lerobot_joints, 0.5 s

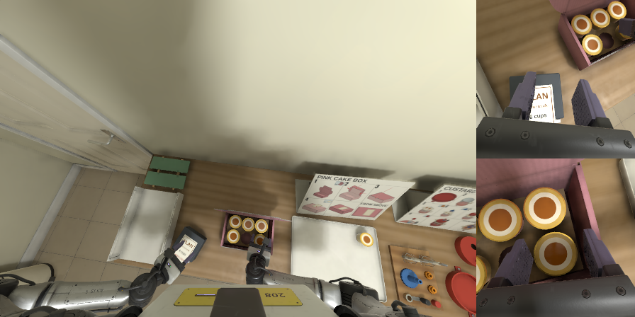R joints -11 26 -79 102 -46 -89 -81, 123 -110 78, 60 -26 -76, -24 -96 14, 68. L joints 0 68 -95 131 -58 -44 -96, 102 212 202, 52 -49 -70, -69 -73 0, 50. Torso joints 749. Base. Head 0 69. Camera 216 0 932, 36 0 -93, 0 -100 0
{"right_j1.pos": -11.1, "right_j2.pos": 25.7, "right_j3.pos": -79.0, "right_j4.pos": 102.5, "right_j5.pos": -45.6, "right_j6.pos": -88.7, "right_j7.pos": -81.3, "right_grip.pos": 73, "left_j1.pos": 0.0, "left_j2.pos": 68.3, "left_j3.pos": -95.3, "left_j4.pos": 131.1, "left_j5.pos": -58.0, "left_j6.pos": -44.3, "left_j7.pos": -95.8, "left_grip.pos": 53, "t1.pos": 748.7, "forward.pos": 0.0, "left.pos": 0.0, "turn_left.pos": 0.0, "pan.pos": 0.0, "tilt.pos": 68.7}

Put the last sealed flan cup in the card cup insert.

{"right_j1.pos": -17.6, "right_j2.pos": 38.7, "right_j3.pos": -75.7, "right_j4.pos": 116.5, "right_j5.pos": -45.2, "right_j6.pos": -92.2, "right_j7.pos": -71.6, "right_grip.pos": 85, "left_j1.pos": 0.0, "left_j2.pos": 68.4, "left_j3.pos": -95.4, "left_j4.pos": 131.2, "left_j5.pos": -58.0, "left_j6.pos": -44.4, "left_j7.pos": -95.9, "left_grip.pos": 53, "t1.pos": 748.2, "forward.pos": 0.0, "left.pos": -0.1, "turn_left.pos": 0.0, "pan.pos": 0.0, "tilt.pos": 68.7}
